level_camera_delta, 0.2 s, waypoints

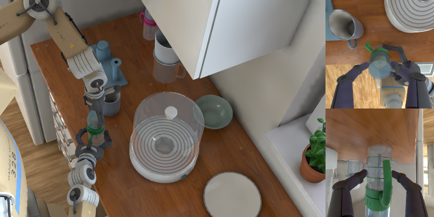R -103 1474 858, 10 37 92, -99 0 10, 52, tips 0 -36 146, 0 32 147. L -100 1382 863, 0 100 0, 46 0 -89, 50, tips 0 34 146, 0 -33 146. Base. Camera 1537, 8 83 55, 100 -9 0

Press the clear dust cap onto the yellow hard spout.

R500500500500500500485t500518496i500474493 L499502500500500500483t500471491i500540485 B500500500
